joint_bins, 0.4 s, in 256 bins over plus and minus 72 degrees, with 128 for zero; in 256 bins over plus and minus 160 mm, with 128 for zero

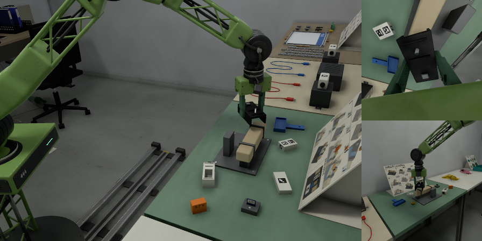R joints -7 45 80 0 55 78, 978 107 119, 0 0 -100, -95 -31 0, 56. Torso joints 556. Base. Camera 843 -870 648, -10 87 -49, 99 8 -6

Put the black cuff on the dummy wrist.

134 127 131 128 127 176 115 128 128 128 128
